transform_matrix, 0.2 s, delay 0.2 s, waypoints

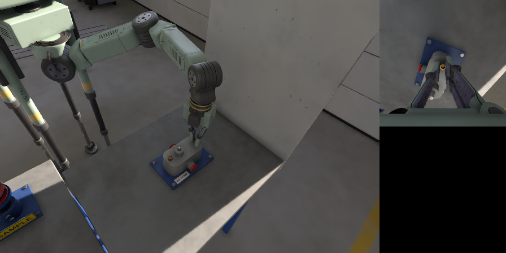R 806 56 930, 0 0 -100, 99 12 0, 11. Base. Camera 1012 -368 1501, -32 59 -74, 83 55 7
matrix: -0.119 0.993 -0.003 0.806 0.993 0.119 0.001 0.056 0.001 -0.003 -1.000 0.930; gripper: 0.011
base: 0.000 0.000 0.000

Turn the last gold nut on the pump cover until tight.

matrix: 0.719 0.695 -0.001 0.806 0.695 -0.719 0.003 0.056 0.002 -0.003 -1.000 0.931; gripper: 0.000
